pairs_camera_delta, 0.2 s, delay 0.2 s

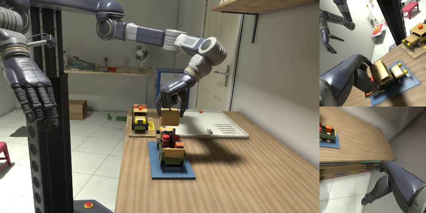R -281 24 545, -6 96 27, 80 21 -57, 96, tips 15 -12 123, 21 106 124, 4 106 125, -13 107 122, -28 104 102. L 36 22 779, -6 96 27, 99 3 11, 35, tips 15 -12 124, 15 -81 125, 6 -45 62, -10 -43 56, -22 -41 51. Base. Camera 387, 6 -96 -27

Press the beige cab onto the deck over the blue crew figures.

R: position x=+0 y=+0 z=+0 rotation rx=-0.1 ry=+0.0 rz=+0.0 | L: position x=+0 y=+16 z=+4 rotation rx=+0.6 ry=+0.6 rz=-0.3 grip=-15 thumb thumb_x=+2 thumb_y=-33 thumb_z=-8 index index_x=+4 index_y=+33 index_z=-8 middle middle_x=+0 middle_y=+0 middle_z=+0 ring ring_x=+0 ring_y=+1 ring_z=+0 little little_x=+1 little_y=+0 little_z=+1
